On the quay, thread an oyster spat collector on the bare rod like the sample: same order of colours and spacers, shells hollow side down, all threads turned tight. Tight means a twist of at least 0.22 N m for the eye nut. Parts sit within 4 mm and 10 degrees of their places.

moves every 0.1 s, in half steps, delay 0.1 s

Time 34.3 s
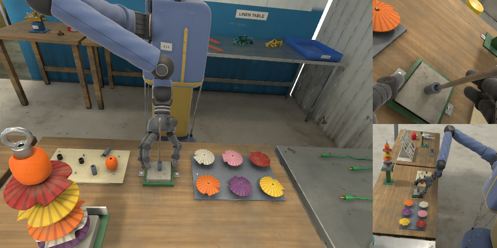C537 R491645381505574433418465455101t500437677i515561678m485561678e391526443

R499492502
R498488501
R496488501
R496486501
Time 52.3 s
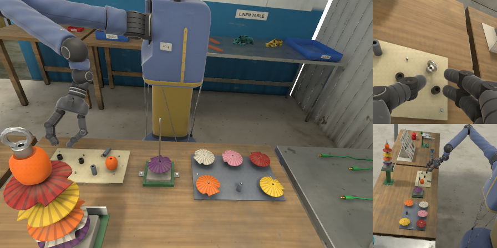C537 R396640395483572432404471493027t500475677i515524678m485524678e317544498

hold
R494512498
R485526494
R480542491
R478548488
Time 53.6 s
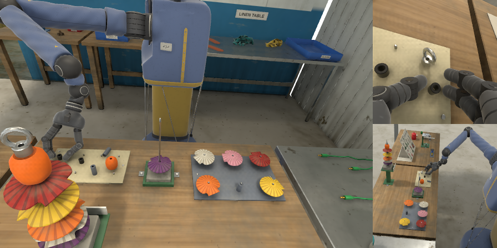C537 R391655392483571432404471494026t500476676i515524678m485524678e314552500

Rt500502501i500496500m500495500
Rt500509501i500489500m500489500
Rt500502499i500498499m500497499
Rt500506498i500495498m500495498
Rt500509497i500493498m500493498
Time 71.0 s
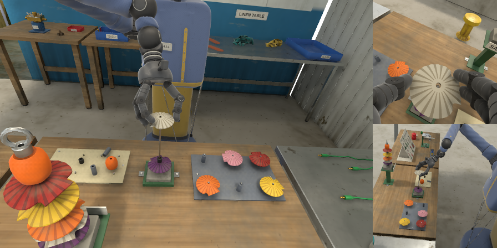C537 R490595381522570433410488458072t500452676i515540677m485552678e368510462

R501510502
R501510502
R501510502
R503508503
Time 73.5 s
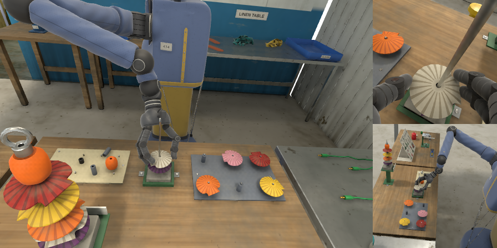C537 R490638382523570432410489458072t500452676i515540677m485552678e369535450

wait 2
Rt500504500m500494500
Rt500501500m500499500
Rt500498500i500502500m500502500
Rt500497500i500503500m500503500
Rt500496500i500505500m500504500
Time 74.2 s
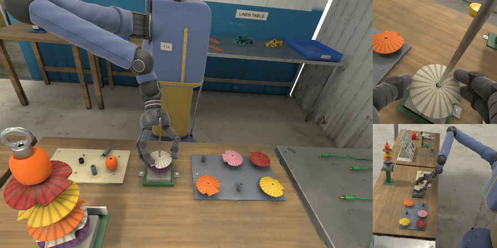C537 R490639382523570432410489458074t500450677i515540677m485554678e369536450

Rt500492500i500513500m500507500
Rt500492500i500515501
Rm500502500
Ri500507500m500498500
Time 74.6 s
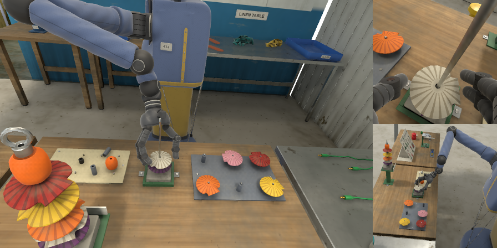C537 R490639382523570432410489458089t500444677i515551678m485559678e369536450

hold
hold
hold
R501490504
R499476512
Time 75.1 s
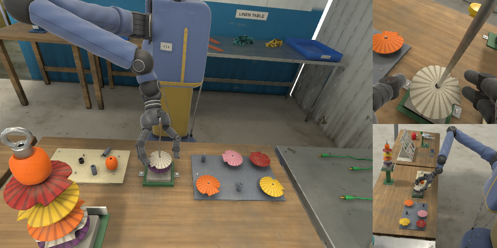C537 R490639382523570432410489458094t500441677i515558678m485558678e369536450

R497468518
R495468519
R498476516
hold
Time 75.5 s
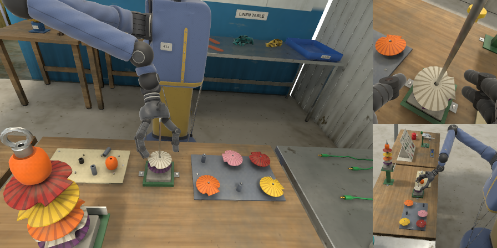C537 R489632385523570432410489458094t500441677i515558678m485558678e367532452

hold
R502500501
hold
hold
R498494514t500505500i500496500m500496500
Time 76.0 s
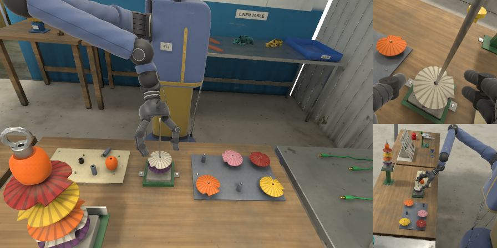C537 R489631385523570432410489458094t500441677i515558678m485558678e367531453

R493486527t500513500i500488500m500488500e496482509
R488480538i500488500
R479482540t500511500i500488500m500488500
R455490538501500502500t500511500i500488500m500488500
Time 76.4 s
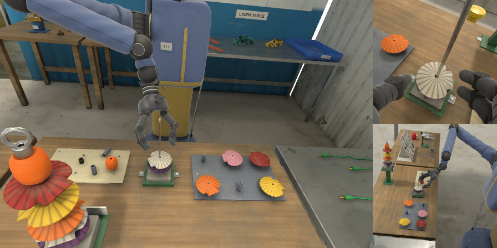C537 R487628391523570432410489458073t500452677i515547678m485548678e366528454

R430496530501502504500t500511500i500488500m500488500
R413508519500502508500t500512500i500488500m500488500e425510549
R402516510499502510500t500512500i500488500m500487500e424516553
R400520503499502510500t500511500i500488500m500488500e423522557
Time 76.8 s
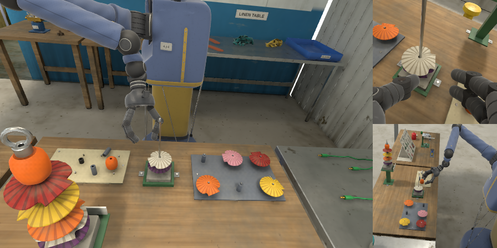C537 R470629396520571432410485459047t500465677i515534678m485534678e353528463

R399520499499502510500t500503499i500497499m500497499e425528557
R399522499499502510500t500503500i500498500m500497500e427532560
R399522499499502510500t500502500i500499500m500498500e430530562
R399524499499502512500t500506499i500495500m500494499
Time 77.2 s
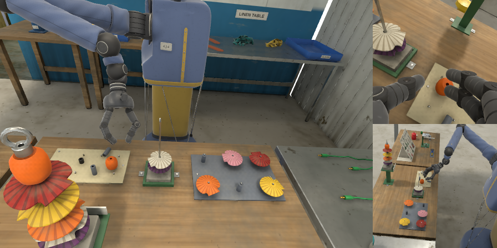C537 R448633396514572432411479460033t500472676i515527678m485527678e337534475

R400522497497504510500t500501500i500500501m500499500
R403522498498504508500t500503499i500497499m500497499
R410520497498502506500t500499500i500499500m500501500e443534570
R430514498499500504500t500499501i500499500
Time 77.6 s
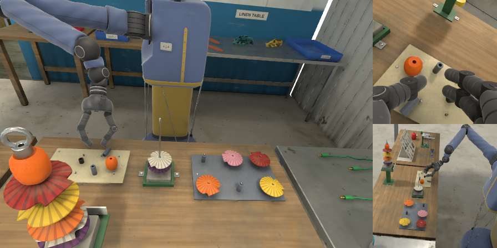C537 R426638395508572431412473462026t500476676i515524678m485523678e322542490

R451508500
R477506502
R496502501
hold
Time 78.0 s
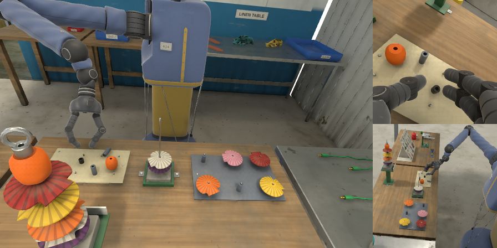C537 R417640394507572431412472461027t500474677i515524678m485524678e315547500

hold
R495512495
R489526487
R484542483
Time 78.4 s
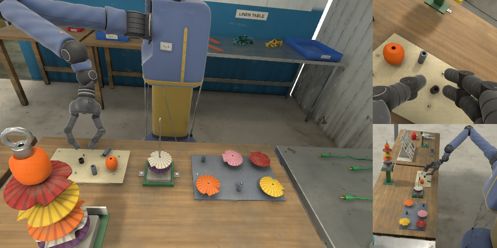C537 R416642393507572430412471462028t500474677i515524678m485524678e315547500

R486548484
R489546487
R494540492e502512494
R498532499500500500500e501508496
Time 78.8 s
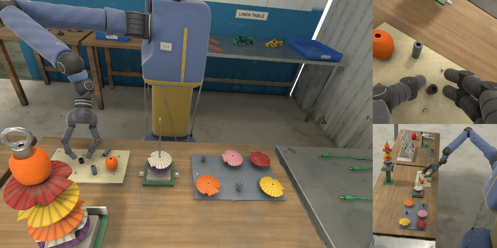C537 R413652390507572431412472462028t500474677i515524678m485524678e314553499

R502518501
R501510502
hold
Rt500499500
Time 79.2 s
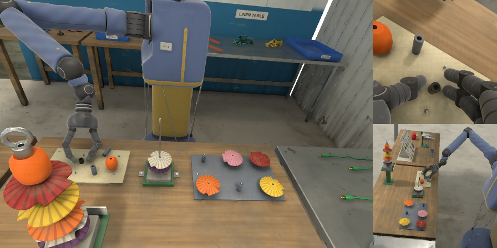C537 R413655390507572431412472462027t500475677i515524678m485524678e315554499

hold
Rt500504500i500496500m500497500
Rt500510500i500489500m500489500
Rt500502500i500498500m500499500
Rt500505498i500495498m500496499
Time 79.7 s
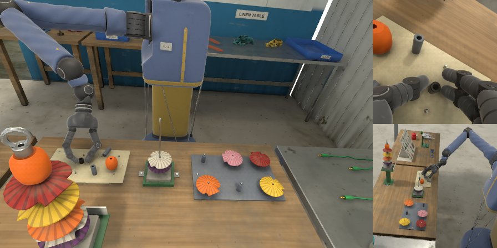C537 R413655390507572431412472462015t500481676i515519678m485519678e314554499

Rt500508497i500493497m500494498
Ri500492498m500492498
hold
hold
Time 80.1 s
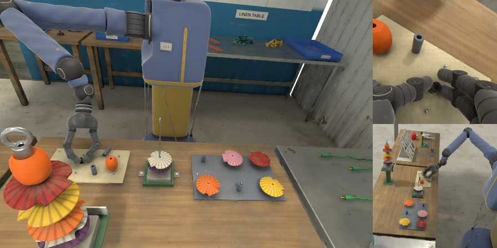C537 R413655390507572431412472462007t500486675i515512676m485517677e315554499

R501498502m500493498
R501488502
R504476501
R510458501i500499500m500493498
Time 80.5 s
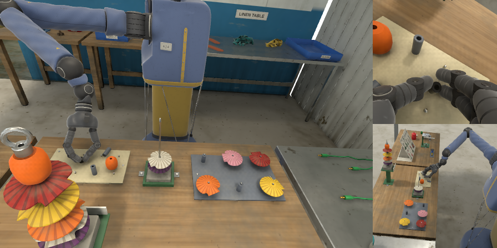C537 R413654390507572431412472462006t500486675i515511676m485517677e314554499

R521446499t500505499
R542432496499500502500
R564424492e544442449
R579424491501498504500t500505498i500499500m500492498e558432436
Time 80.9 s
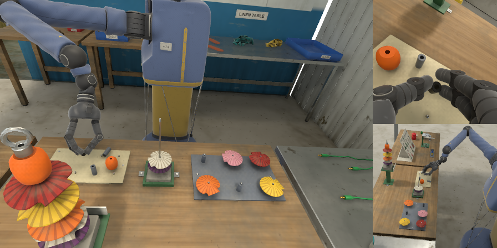C537 R419641389507571430412471461005t500486675i515510676m485517678e317549496

R583424491501496504500e561432439
R583428491499496504500e562436444
R585430491499496504500t500506498i500499500m500491497e568434445
R587428490499496504500e571434448
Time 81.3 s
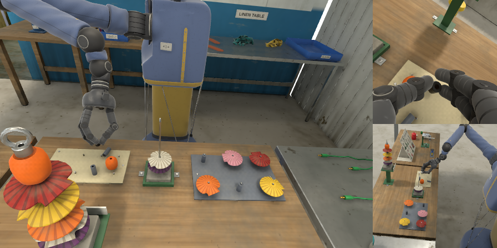C537 R436625386507571430414469459005t500486675i515509676m485517678e330534484

R587428490499496504500e574436453
R587430491501496504500e573438459
R585430491499496504500e574440463
R585430489499496504500e572438469
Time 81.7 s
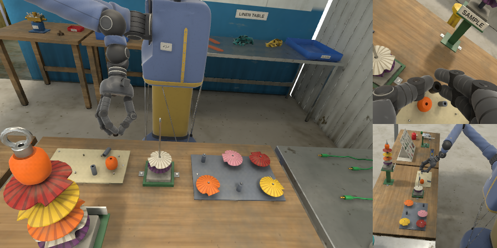C537 R455610384508572431416467456004t500487675i515509676m485517678e346520473

R585428489499494504500
R585430491
R585432491499496502500
R583436490499496504500e573452482
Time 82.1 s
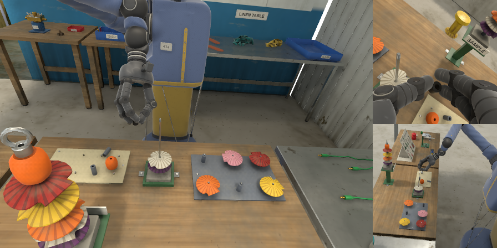C537 R471596382509572431418465454004t500487675i515509676m485517678e362507467

R579442491e572456484
R564460494e557470486
R547482496e540486488
R530504497498498499500e524500488
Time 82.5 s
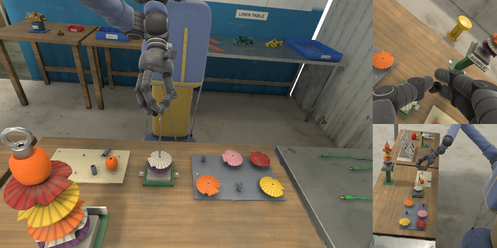C537 R488584379509572431420464453004t500487675i515509676m485517678e377498463

R518518501
R508516502
Rm500490497
hold
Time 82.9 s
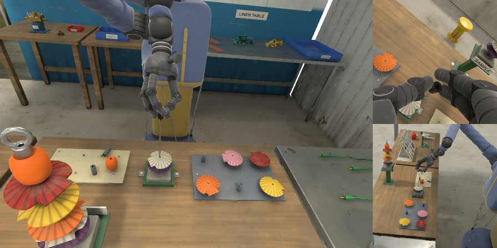C537 R491587379509571430420464452004t500487675i515509676m485517678e381499461

hold
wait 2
R500502506
R502502509501500502500
R501504511
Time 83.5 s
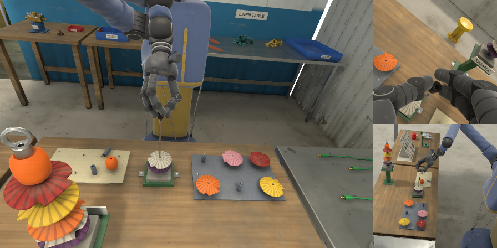C537 R491587379509571430420464452004t500486676i515509676m485517678e381499461

R501504511501500502500
R501504513501500502500
R501504511501500504500
R502506507
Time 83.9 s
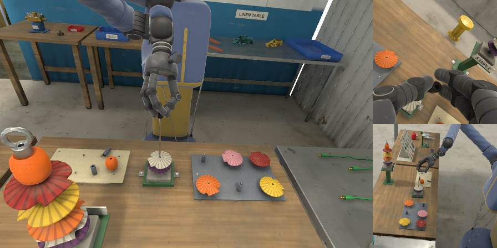C537 R491588381508572431421463452004t500486676i515509676m485517678e382498461

R503508503
R501508502
R501508502
R501510502
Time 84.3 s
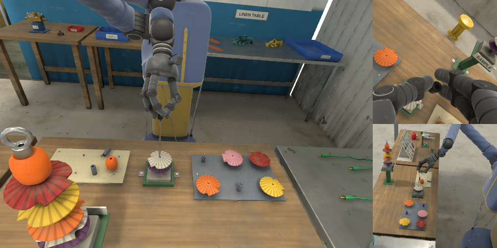C537 R490589382507572431421462452004t500486676i515509676m485517678e383498461

R503510503
R503510503
R501510502
R501512502
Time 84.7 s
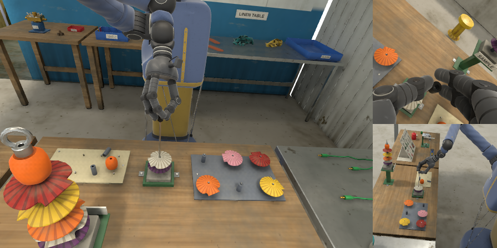C537 R491591382507572431421462452004t500486676i515509676m485517678e383499460

R501512502
hold
R503504503
hold
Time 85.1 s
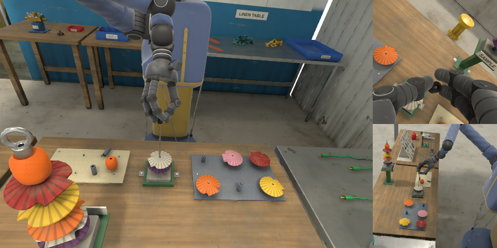C537 R490593382507572431421462452004t500486676i515509676m485517678e383500459

hold
hold
R501522502
R501546502
R502572501t500505498i500499500m500489496e506534477
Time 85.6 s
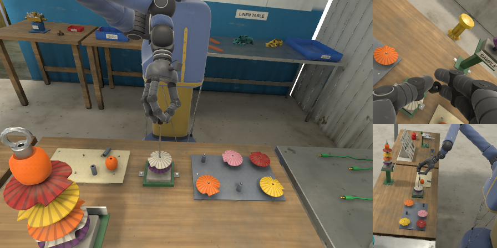C537 R491595382507572431421462452004t500486676i515509676m485517678e383501459

R502588501e507542473
R501600502499500498500e508552469
R501600502e506558469
R501588504
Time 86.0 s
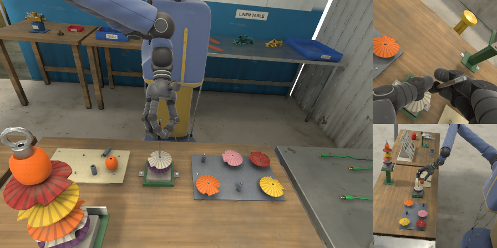C537 R491613381507572431421462452004t500486676i515508676m485517678e385510453

R501578504500500500500
R501556502
R501536502
R501516502
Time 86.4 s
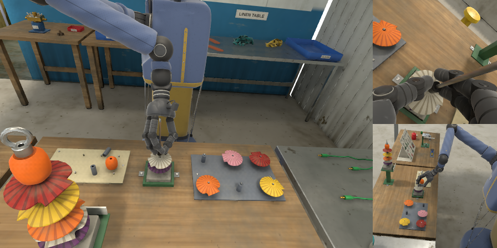C537 R490630382507572431421462452004t500486676i515508676m485517678e386520447

R501504502
hold
hold
Rt500504499m500492497
Rt500501500m500497499
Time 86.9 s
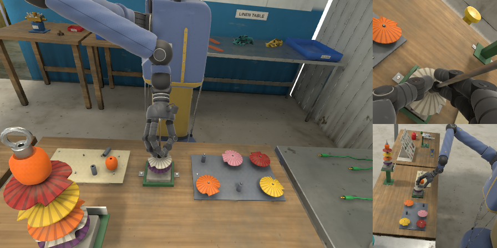C537 R490632382508572431421463452004t500486676i515508676m485517678e386522447

Rt500499500i500501500m500501500
Rt500498499i500503500m500502500
Rt500497499i500504500m500503500
Rt500496500i500505500m500504500
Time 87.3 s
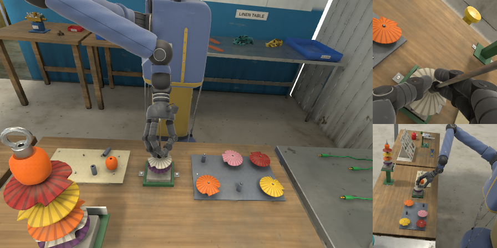C537 R490632382508572431421463452007t500484676i515508676m485518679e386522447

Rt500488501i500516502m500511500
Rt500480501i500524502m500518500
Rt500474501i500530502m500524500
Rt500472500i500529501m500527499
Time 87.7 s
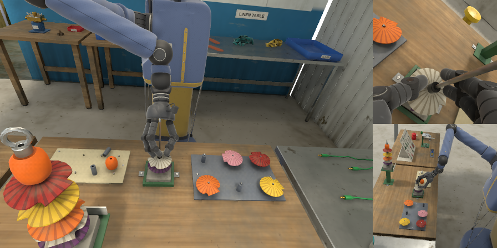C537 R490632382508572431421463452022t500477676i515518677m485525679e386522447

Rt500472500i500530500m500528499
Rm500518500
Rm500510500
hold
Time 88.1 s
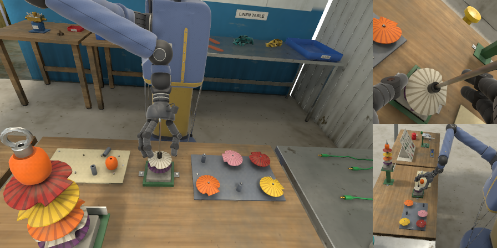C537 R490632382508572431421463452095t500441677i515557678m485559678e386522447

hold
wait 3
R502498501
R502496501
R501496502
